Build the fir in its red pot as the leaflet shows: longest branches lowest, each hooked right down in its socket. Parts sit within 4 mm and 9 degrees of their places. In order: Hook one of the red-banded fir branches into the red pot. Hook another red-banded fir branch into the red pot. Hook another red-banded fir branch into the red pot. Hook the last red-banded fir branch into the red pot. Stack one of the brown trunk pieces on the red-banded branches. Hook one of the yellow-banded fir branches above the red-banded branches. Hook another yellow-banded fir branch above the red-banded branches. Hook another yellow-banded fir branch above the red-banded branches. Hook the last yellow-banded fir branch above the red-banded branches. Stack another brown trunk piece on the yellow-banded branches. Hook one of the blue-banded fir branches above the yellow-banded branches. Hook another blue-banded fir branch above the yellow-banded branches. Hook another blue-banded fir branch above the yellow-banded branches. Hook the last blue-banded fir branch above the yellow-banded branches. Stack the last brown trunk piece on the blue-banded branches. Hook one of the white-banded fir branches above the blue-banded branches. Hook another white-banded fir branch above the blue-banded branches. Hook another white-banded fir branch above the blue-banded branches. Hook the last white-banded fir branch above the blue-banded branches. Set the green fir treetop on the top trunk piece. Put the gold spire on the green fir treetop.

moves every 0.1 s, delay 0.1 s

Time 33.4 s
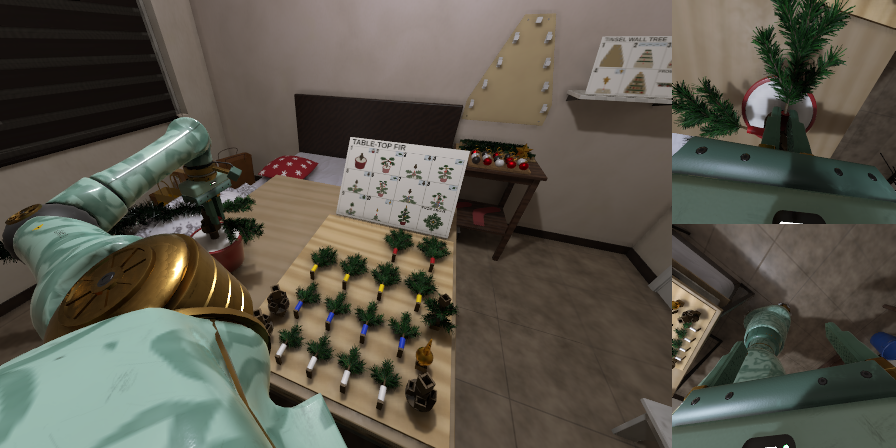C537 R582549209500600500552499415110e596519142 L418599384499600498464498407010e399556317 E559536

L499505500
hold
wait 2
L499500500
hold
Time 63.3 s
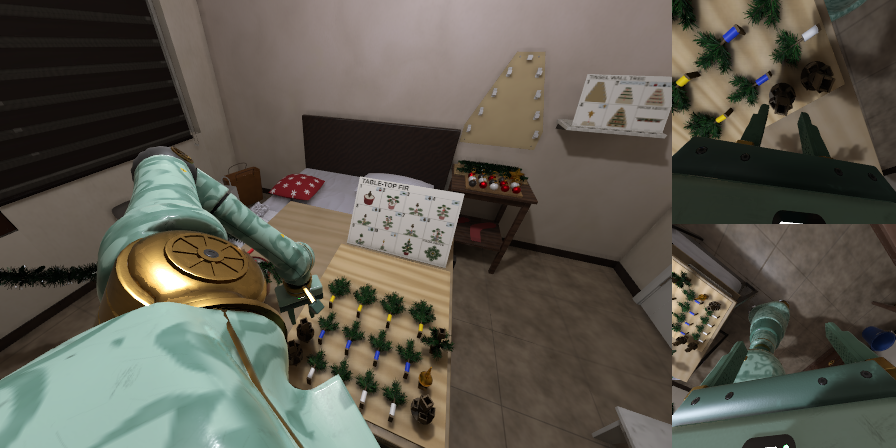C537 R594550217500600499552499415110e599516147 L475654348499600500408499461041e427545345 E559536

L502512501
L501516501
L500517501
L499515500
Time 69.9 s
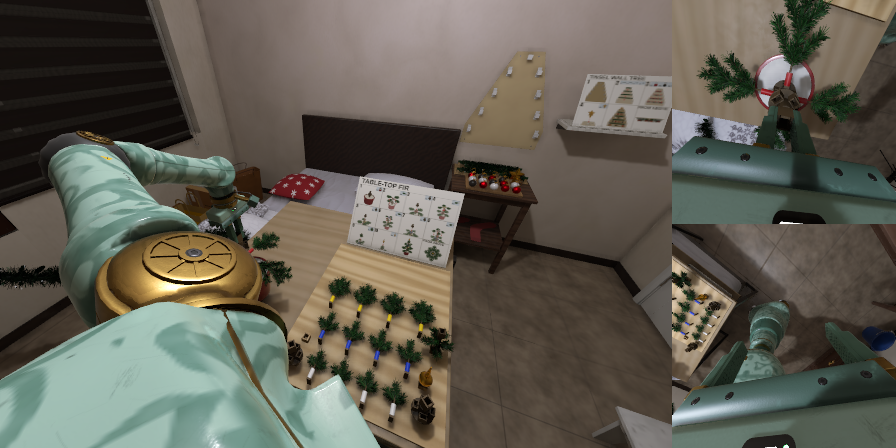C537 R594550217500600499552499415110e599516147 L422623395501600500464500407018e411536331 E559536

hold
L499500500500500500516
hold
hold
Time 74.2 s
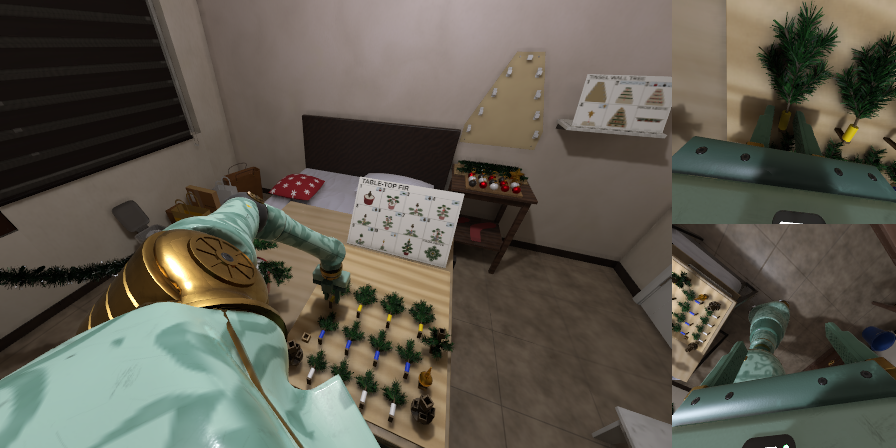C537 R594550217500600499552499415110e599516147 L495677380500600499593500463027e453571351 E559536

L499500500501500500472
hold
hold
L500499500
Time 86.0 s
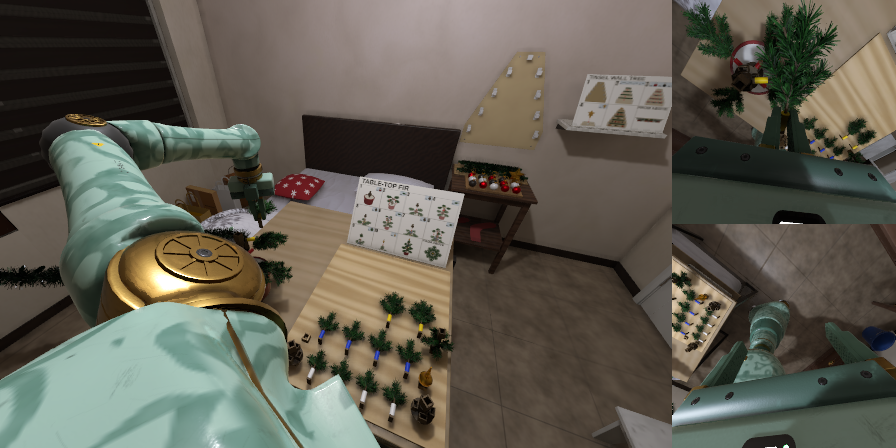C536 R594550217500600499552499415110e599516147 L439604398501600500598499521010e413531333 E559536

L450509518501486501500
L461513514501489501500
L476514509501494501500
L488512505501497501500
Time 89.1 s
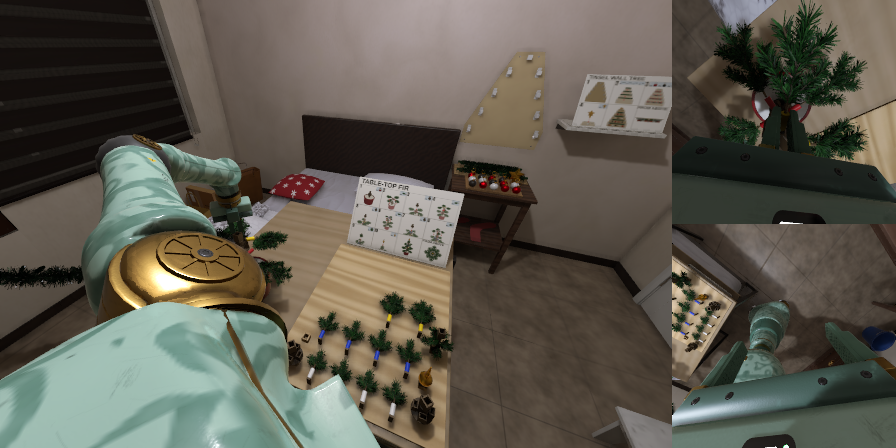C536 R594550217500600499552499415110e599516147 L418627404495600499592505540010e420540340 E559536

hold
hold
L500500500500500500518
L500501499
hold
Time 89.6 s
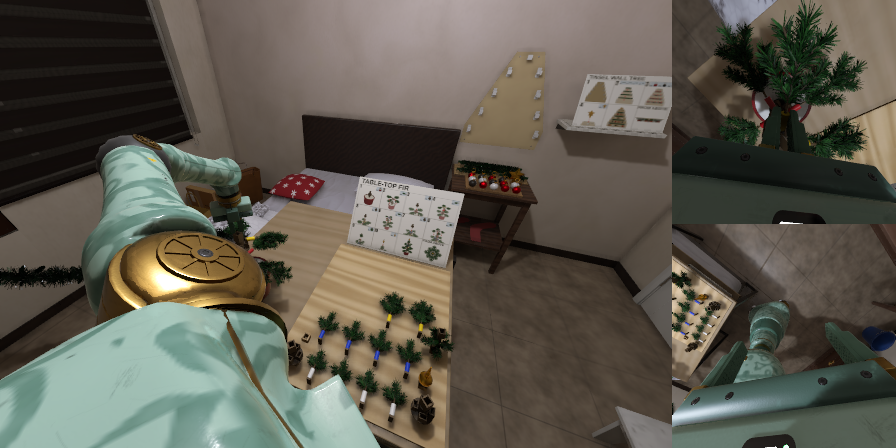C537 R594550217500600499552499415110e599516147 L418627404495600499592505540022e420540340 E559536

hold
hold
hold
L500497500
L501491500
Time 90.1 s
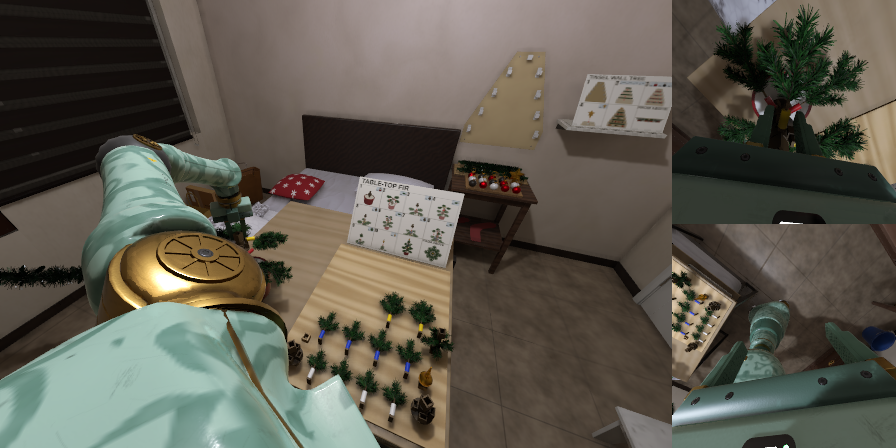C537 R594550217500600499552499415110e599516147 L419628404495600499592505540028e420540340 E559536

L502483499
L505475498
L515472494500501499500
L532476488499504499500
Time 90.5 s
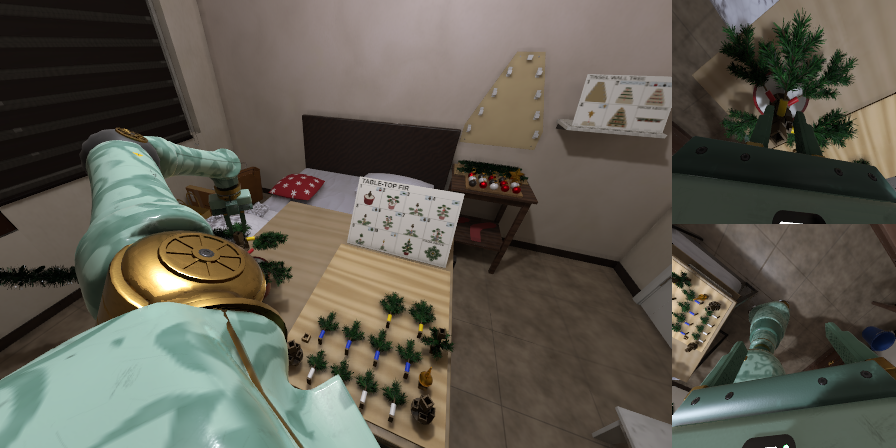C537 R594550217500600499552499415110e599516147 L420619403495600499592505540028e418537338 E559536

L547484483499506500500
L555494481499508500500
L558501479499510499500
L559507479499511499500
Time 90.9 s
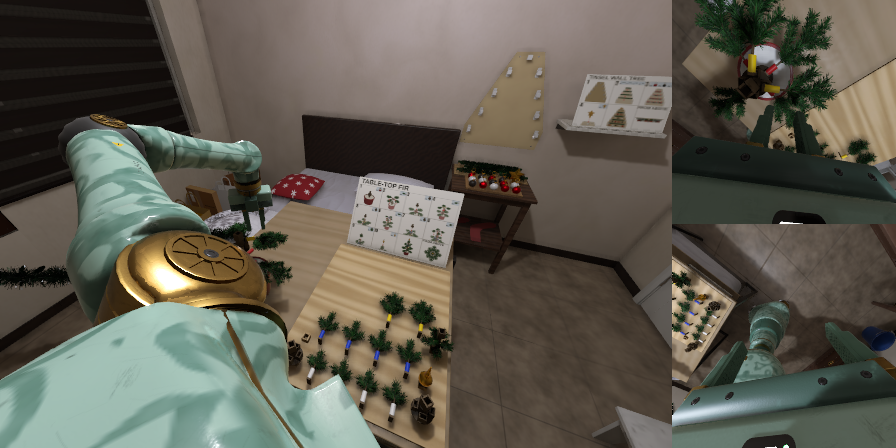C536 R594550217500600499552499415110e599516147 L440614397495600499595505531028e416532336 E559536

L558510479499510499500
L557513479499510498500
L556515480500511498500
L556517480500511499500
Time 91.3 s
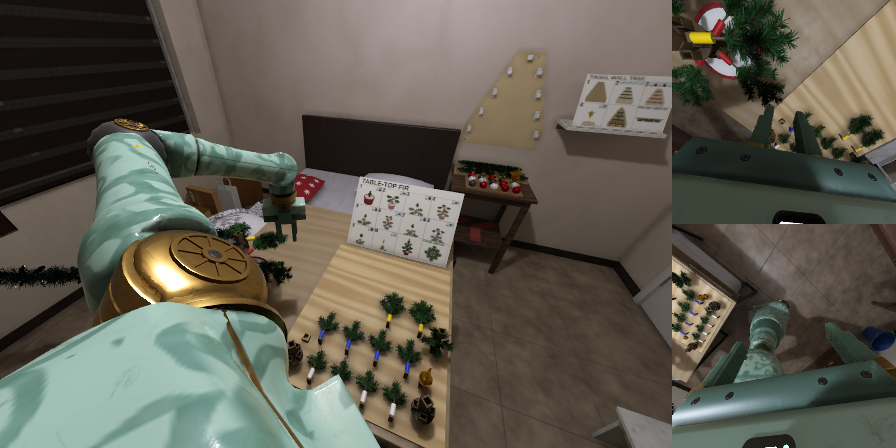C537 R594550217500600499552499415110e599516147 L465619388496600499599504515028e420534340 E559536

L555518480500511499500
L555519480499511499500
L554521480499511499500
L553523481500510499500
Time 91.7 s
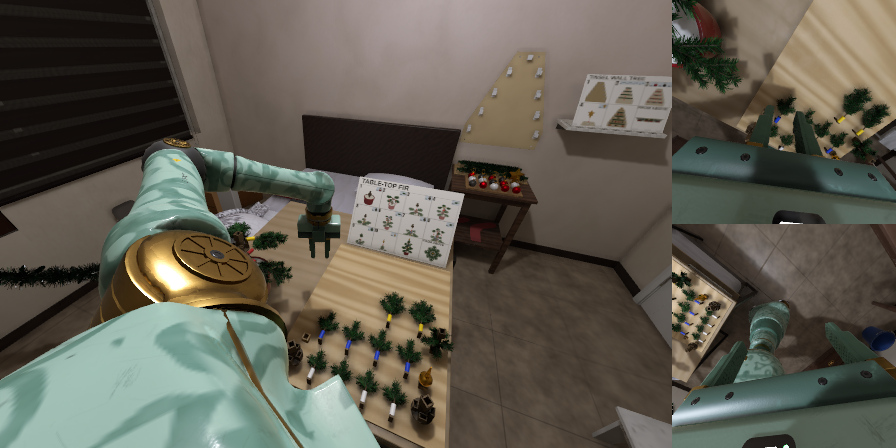C537 R594550217500600499552499415110e599516147 L489627380497600499600503499028e430543347 E559536

L553525481500510499500
L553526481500511499500e540526511
L551527481501511498500
L550529483501511498500
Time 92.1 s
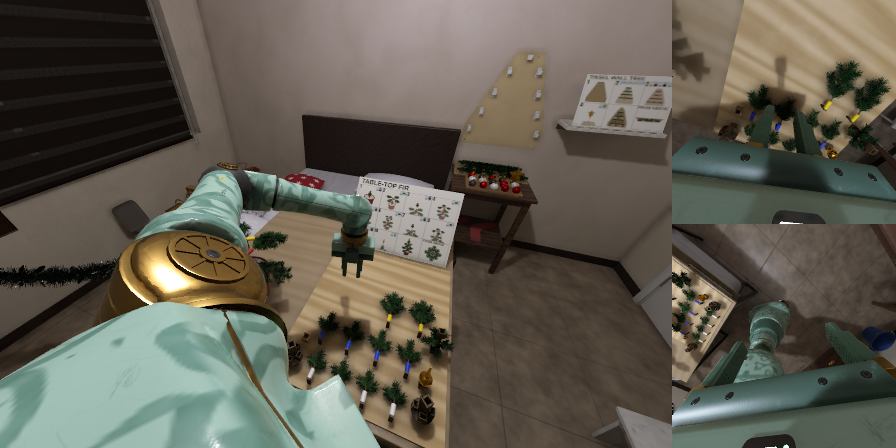C537 R594550217500600499552499415110e599516147 L512638372498600499599502483028e446556353 E559536

L547533483500511499500
L545537484500510499500
L540538486501509498500
L530537489501508498500
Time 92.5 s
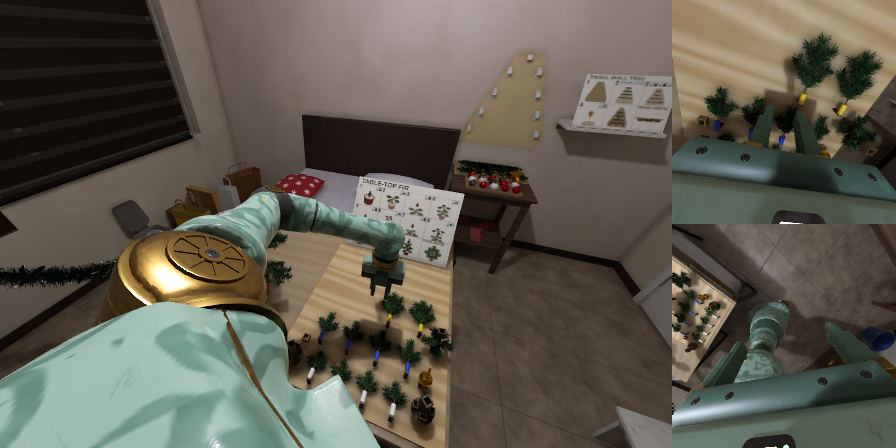C537 R594550217500600499552499415110e598516147 L532653365499600499595501468028e465568353 E559536

L518533493501505499500
L509524497
L503515500
L500506501
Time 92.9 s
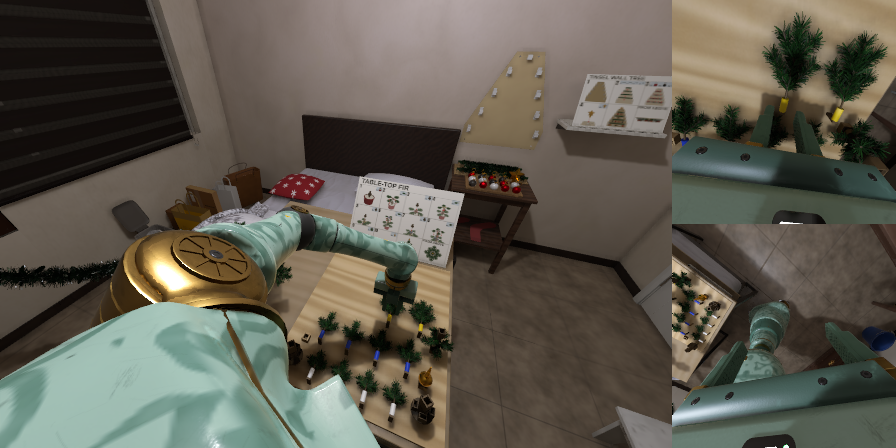C537 R594550217500600499552499415110e598516147 L540666362499600500593500462028e477577349 E559536

hold
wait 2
L499500500
hold
L499500500
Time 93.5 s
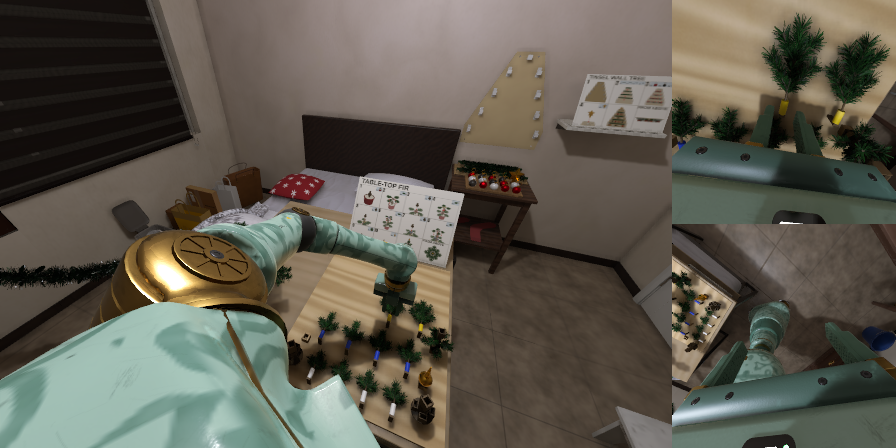C537 R594550217500600499552499415110e599516147 L539667362500600500593500462028e477578349 E559536

L499499500
L499499500
hold
hold
L500506501
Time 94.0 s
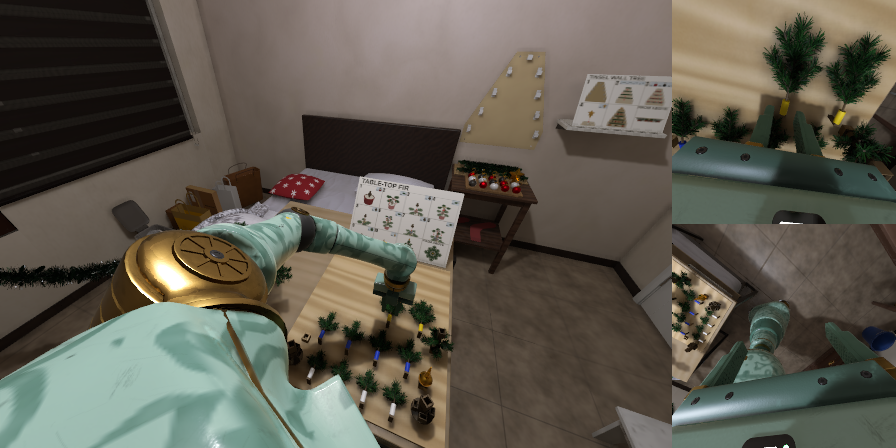C537 R594550217500600499552499415110e599516147 L539667362500600500593500462028e477578349 E559536

L501513501
L501517501
L500518501
L500516500
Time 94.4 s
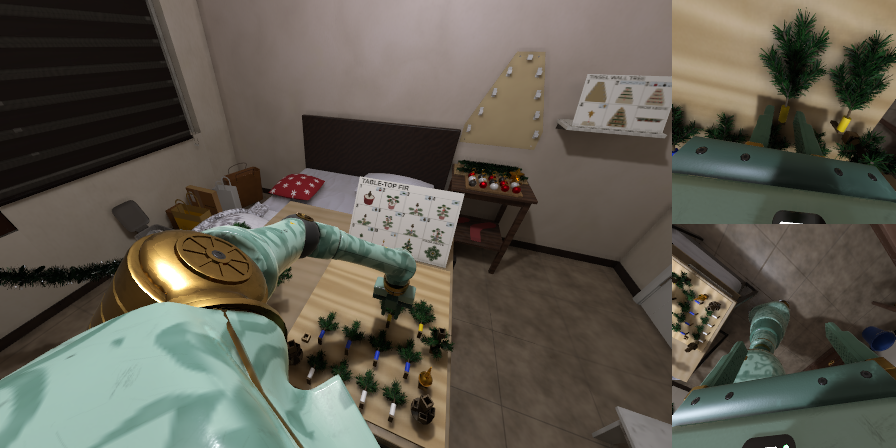C537 R594550217500600499552499415110e598516147 L540672363500600500593500462028e479581347 E559536

L500512499
L500506500
hold
hold
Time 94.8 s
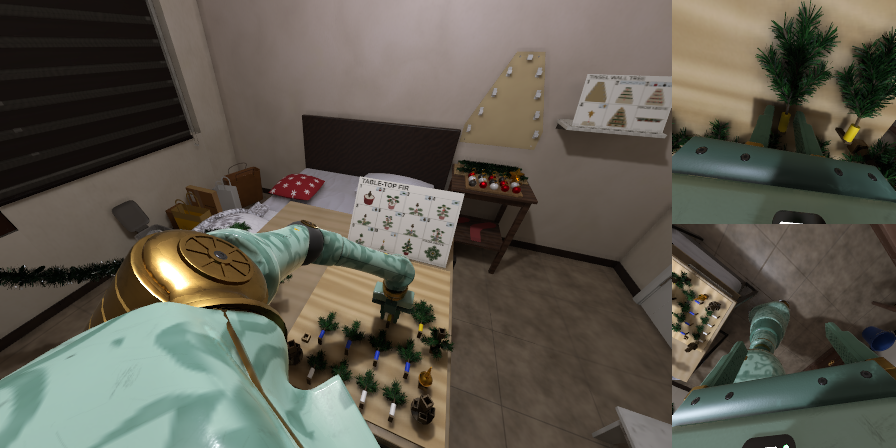C537 R594550217500600499552499415110e599516147 L540677363500600500593500462028e481584345 E559536

L499499500500499500472
hold
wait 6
L501499500
hold
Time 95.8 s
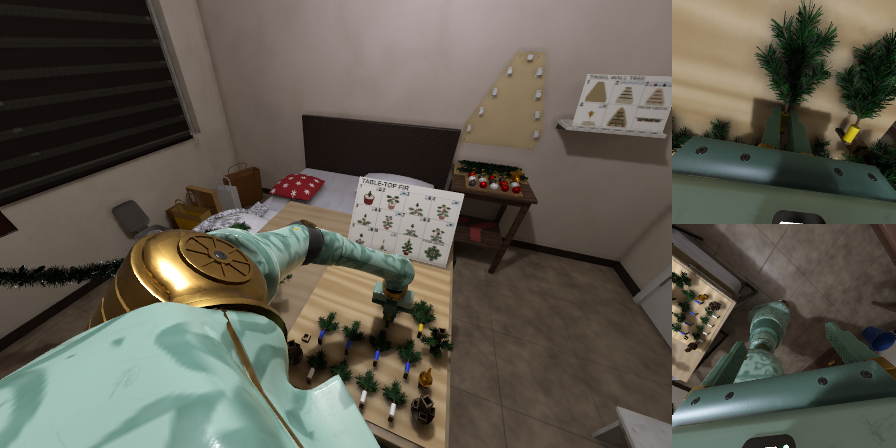C537 R594550217500600499552499415110e599516147 L539677363500600500593500463010e481584345 E559536

hold
hold
L500492499
L497483500500501500500
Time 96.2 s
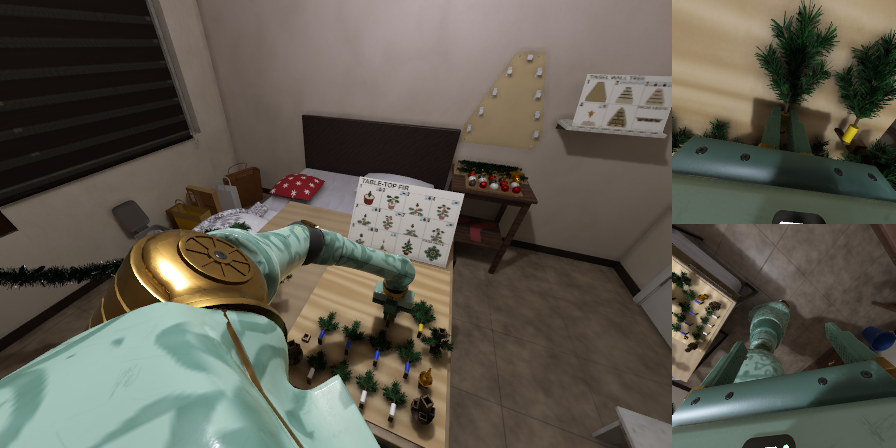C537 R594550217500600499552499415110e599516147 L540676363500600500593500463010e481584345 E559536

L485473503500505500500
L471467506499509500500
L458464508499518500500
L450465510500528500500
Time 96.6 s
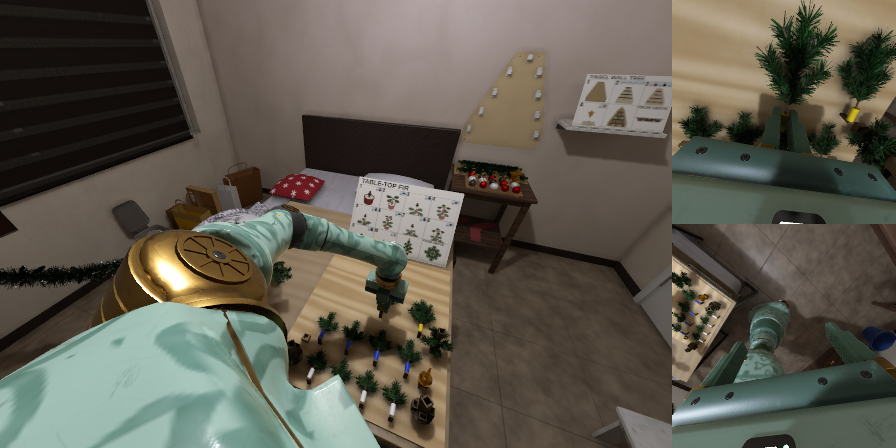C537 R594550217500600499552499415110e598516147 L532664365500600500589500454010e472577350 E559536

L446466511500534500500
L445467511499536501500
L445468511499537501500
L444469511500537500500
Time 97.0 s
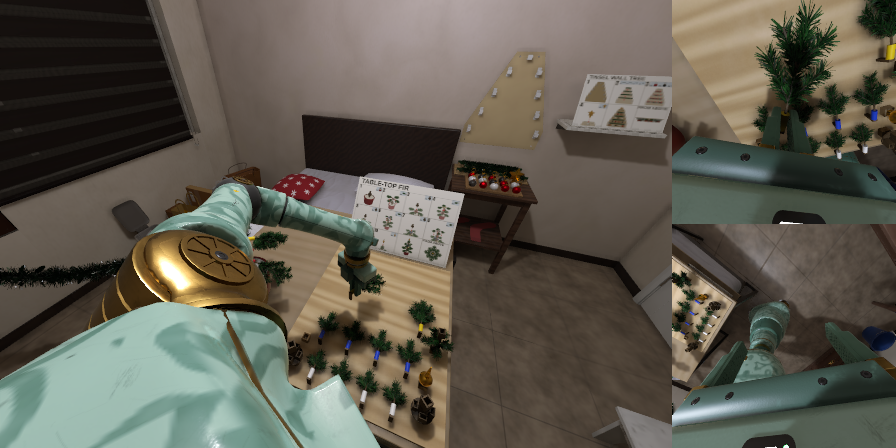C537 R594550217500600499552499415110e599516147 L509650369500600500556500417010e450563353 E559536

L444469512500537500500
L443470512500537500500
L443471512500537500500
L443471512500537500500
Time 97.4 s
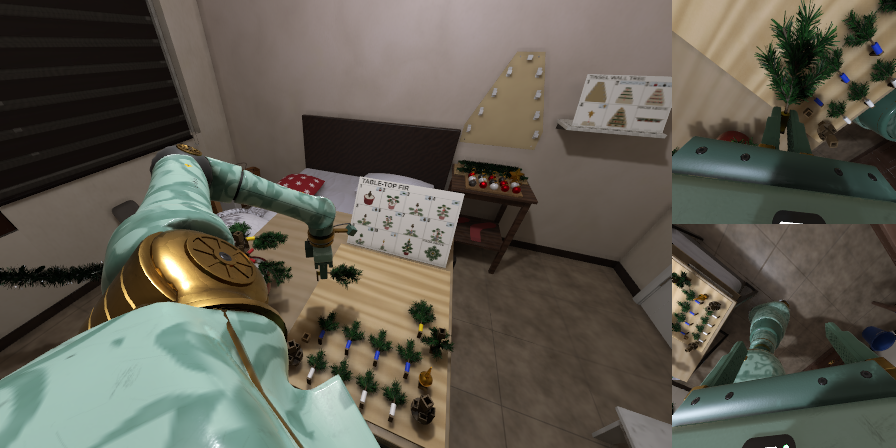C537 R594550217500600499552499415110e599516147 L486637374500600500505500400010e432546348 E559536

L443471512500537501500e470469477
L443472513500537500500
L443473512500537500500
L442474512500537500500
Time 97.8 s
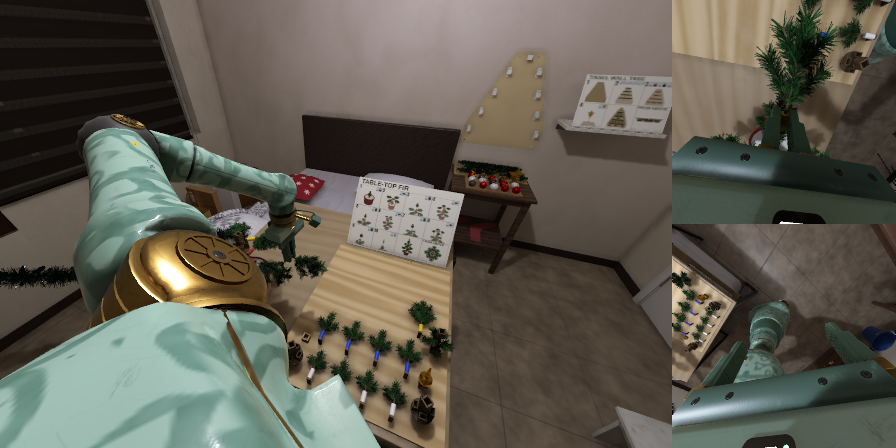C537 R594550217500600499552499415110e599516147 L462625379500600499452499412010e419532339 E559536

L444475513501536500500
L446477512501534500500
L452480510500528500500
L460485509500520500500e489503487
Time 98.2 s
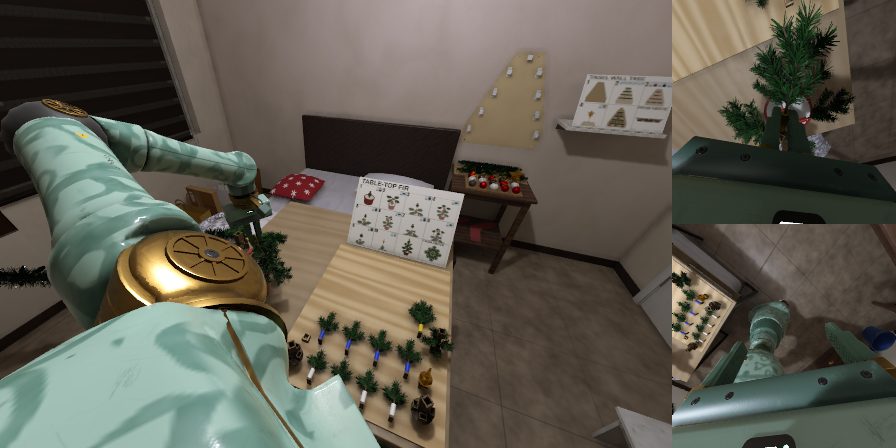C537 R594550217500600499552499415110e599516147 L438614384500600499415499447010e410526328 E559536

L472492507500512501500e493505492
L482497504500505501500
L492499501
L497500500
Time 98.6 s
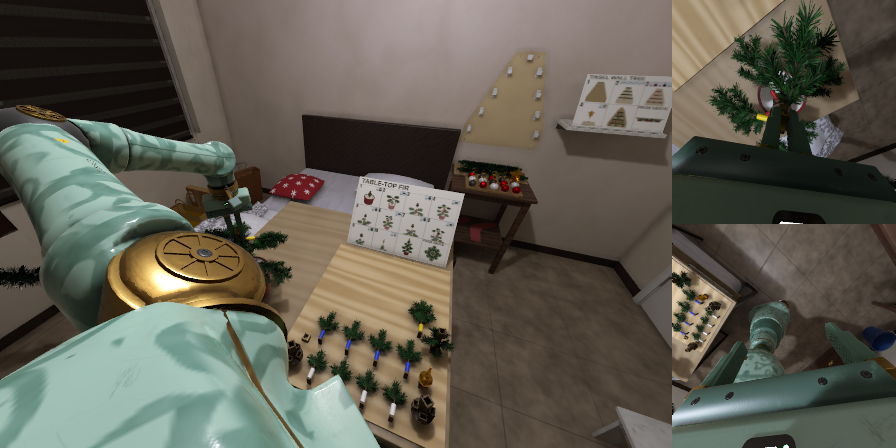C537 R594549217500600499552499415110e599516147 L427611386499600499408499460010e407527324 E559536

hold
hold
L500506502498500501500
L499513504497500502500
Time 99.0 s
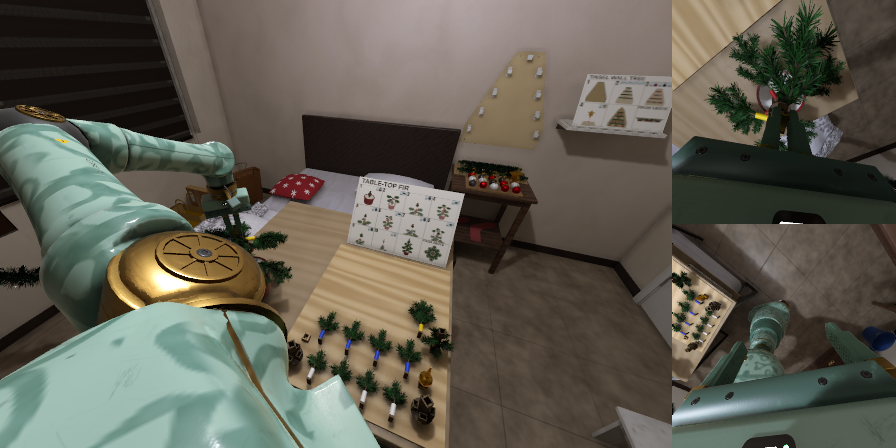C537 R594549217500600499552499415110e599516147 L427611386499600499408498460010e407527324 E559536

L498520505496500502500
L498523504497500502500
L499520502
L499515500500500501500
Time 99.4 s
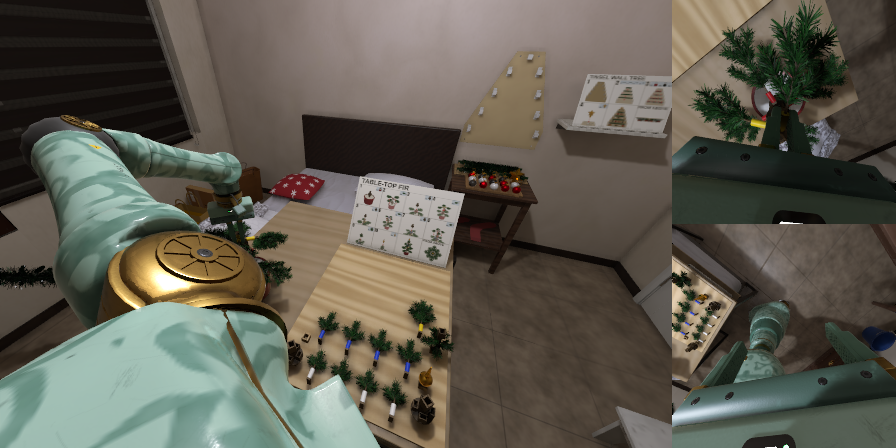C537 R594549217500600499552499415110e599516147 L426620388496600493408494461010e411531330 E559536

L499512499
L499511499
L499510499
L500508499
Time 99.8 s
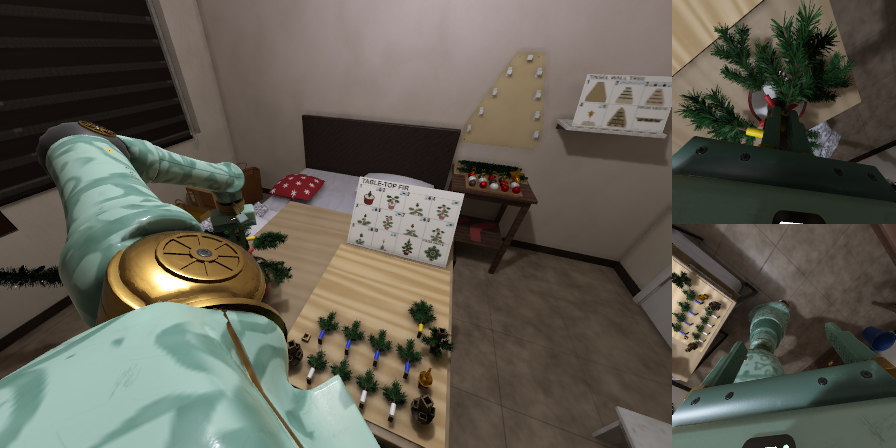C537 R594549217500600499552499415110e599516147 L426626388496600493408493461010e412533332 E559536

L500504500
hold
hold
hold
hold
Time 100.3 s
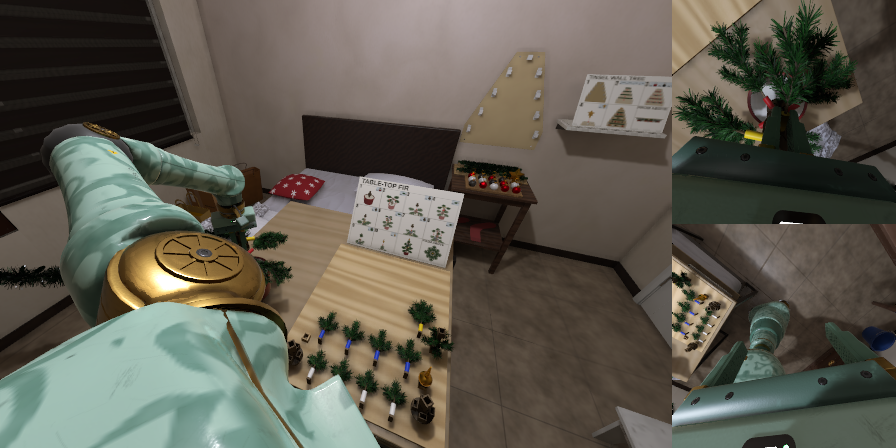C536 R594550217500600500552499415110e599516147 L426627388496600493408493461010e412534333 E559536

hold
L500500501
hold
L500501500500500500517
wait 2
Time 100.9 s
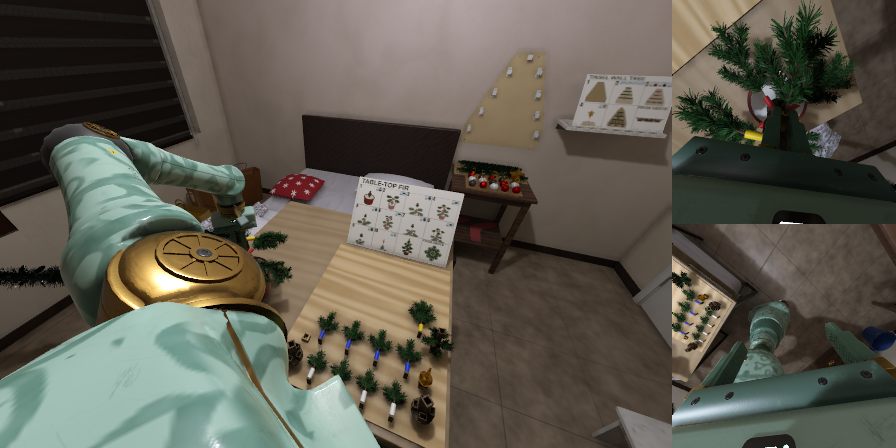C536 R594550217500600499552499415110e599516147 L426627388496600493408493461019e412534333 E559536

hold
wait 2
L500497500
L500490501
L502483500
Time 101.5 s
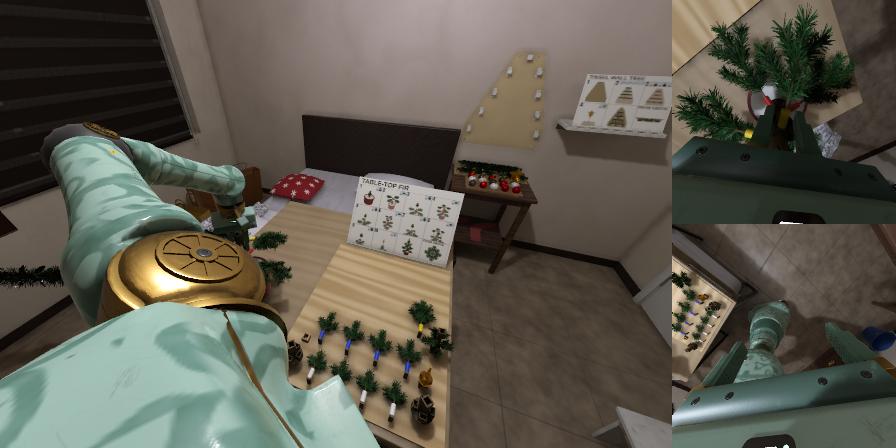C537 R594549217500600499552499415110e599516147 L426627388496600493408493461027e412533332 E559536

L506475499500499500500
L516472495500496500500
L534477491499490500500
L550487487499484500500
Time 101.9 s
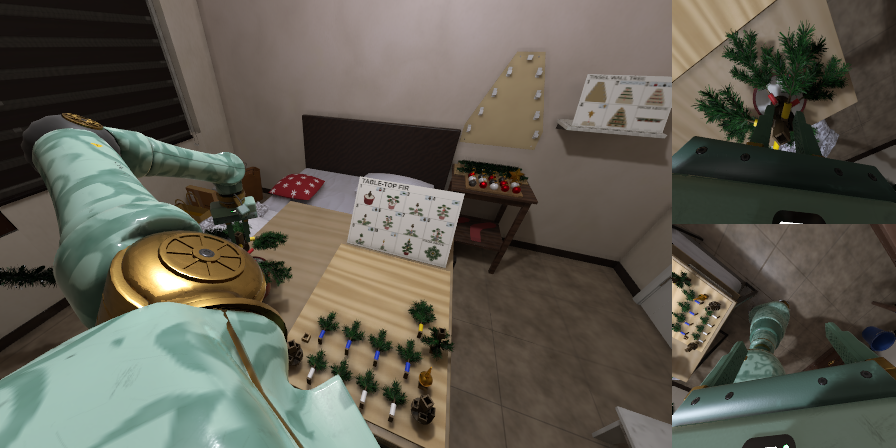C537 R594549217500600499552499415110e599516147 L429617387496600494409494458027e411529330 E559536

L558497485499477501500
L560504483499472501500
L560508483499469501500
L560511484499468500500
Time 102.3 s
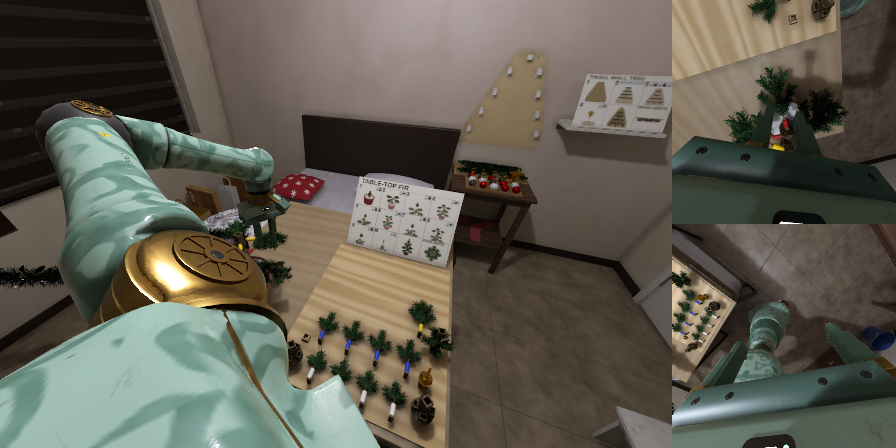C537 R594550217500600499552499415110e599516147 L452615381497600492427492432027e415527334 E559536

L560513484500468500500
L560515484500468501500
L559516484500468501500
L559517485500468501500
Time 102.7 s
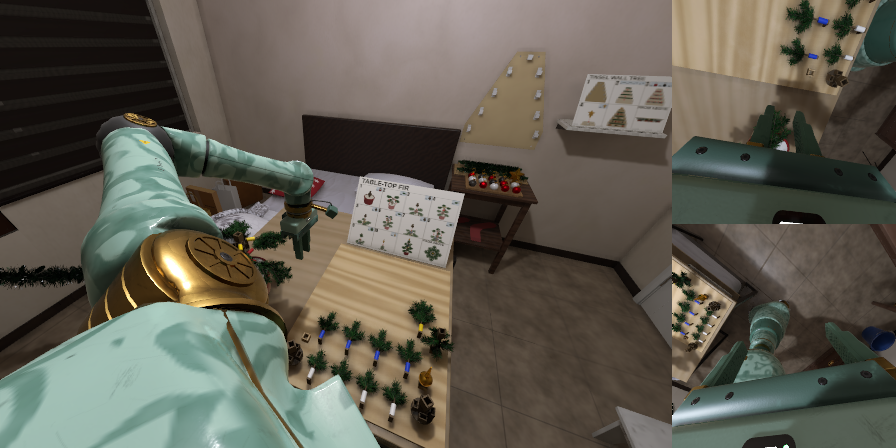C537 R594549217500600499552499415110e599516147 L478620375499600492466492406027e424534343 E559536

L558517485500468501500
L558518485501468501500
L558519485501468501500
L557520485501468502500e544535510
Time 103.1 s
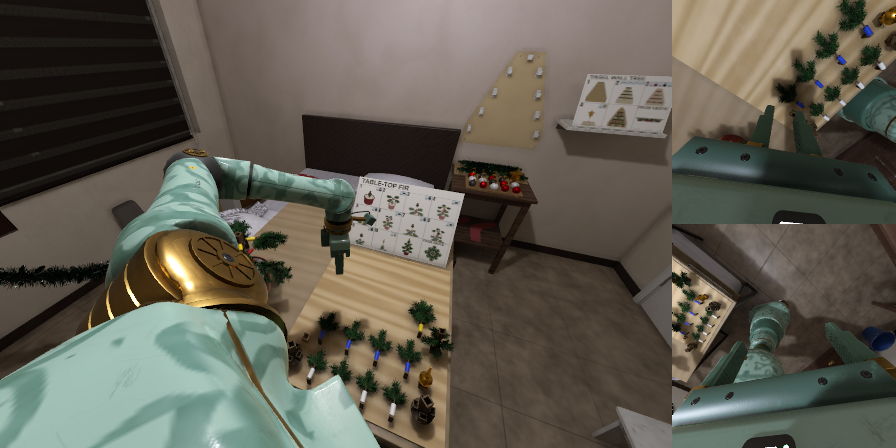C537 R594549217500600499552499415110e599516147 L503628369501600493513493401027e438551351 E559536

L557521485501468502500
L557521486502468501500
L556522486502468501500
L555522486502469501500
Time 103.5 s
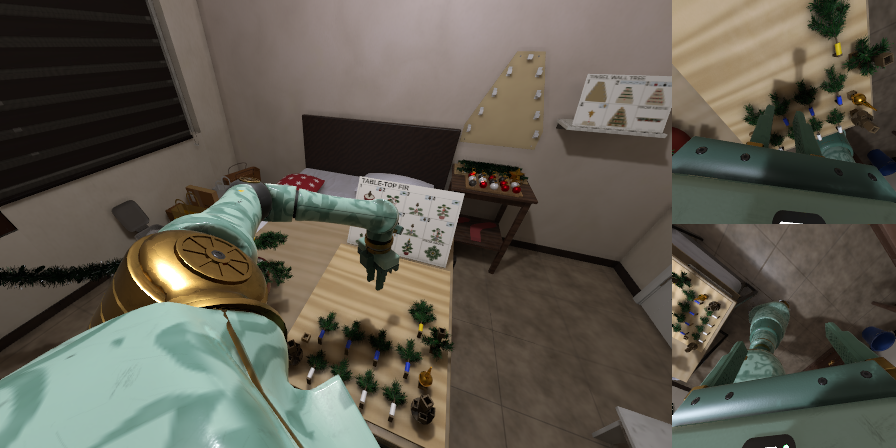C537 R594549217500600499552499415110e598516147 L528637362501600495557496418027e458565353 E559536

L554524486502469502500
L550523488502472501500
L543521490502479500500
L533518492502486500500
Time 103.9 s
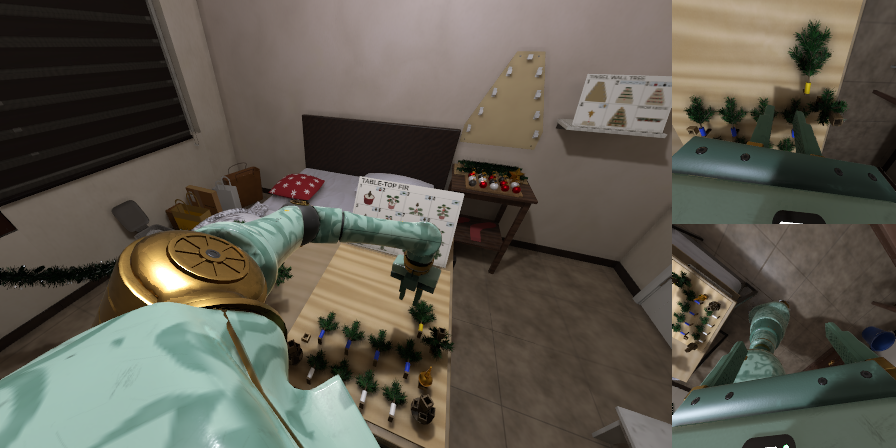C537 R594549217500600499552499415110e598516147 L551647357500600498587499450027e481576349 E559536

L521514495501493500500
L510509498
L503505500
hold
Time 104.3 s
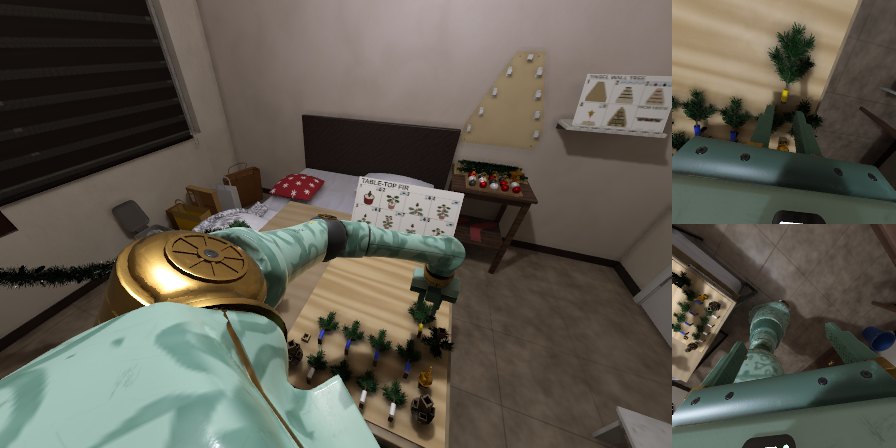C537 R594549217500600499552499415110e598516147 L562654354499600500592500461027e493579344 E559536

hold
hold
L500506500500499500500
L500513501
